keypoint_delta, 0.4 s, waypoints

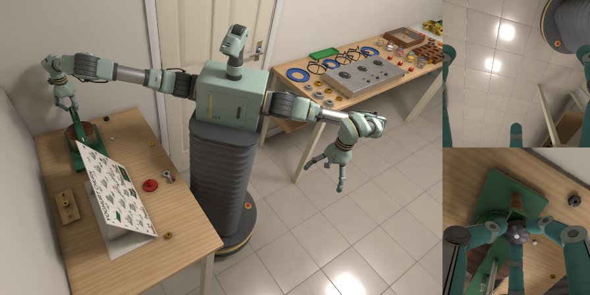R -673 929 1074, 0 100 0, 88 0 48, 26, tips 0 -20 146, 19 10 146, -18 10 146. L 475 826 661, 0 100 -1, -97 0 23, 142, tips 0 82 147, 71 -41 147, -71 -41 147. Base. Camera 1113, 5 73 68, 100 -7 0

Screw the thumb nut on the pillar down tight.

R500500500493500494509500504t500495500i504502500m496503500 L500500499501501501501501501 B499500500
